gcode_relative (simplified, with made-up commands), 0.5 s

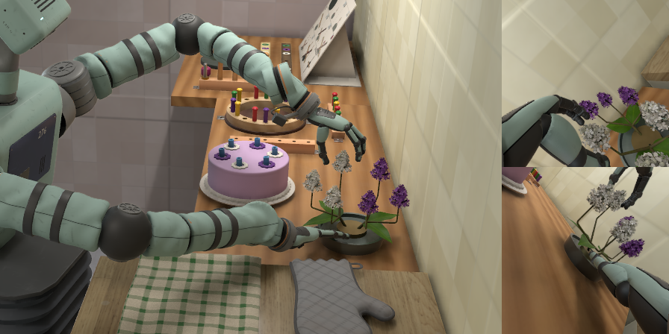R 649 138 -7, 24 25 -94, 66 67 34, 23, tips 47 87 62, 22 117 85, 3 129 86. L 675 287 167, 28 0 -96, -96 -1 -28, 56, tips 12 -5 105, 20 -73 105, 6 -73 105. Base. Camera 837 -1318 857, -20 89 -41, 97 23 4

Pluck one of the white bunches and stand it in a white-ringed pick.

T1 G91 G1 X-0.1 Y0.1 Z-12.8 A-0.1 B-0.2 C0.1 S24.7
T1 M100 (index) 0.4 2.1 -2.0
T2 G91 G1 X1.3 Y-0.7 Z-9.3 A-0.1 B-0.4 C0.0 S55.9
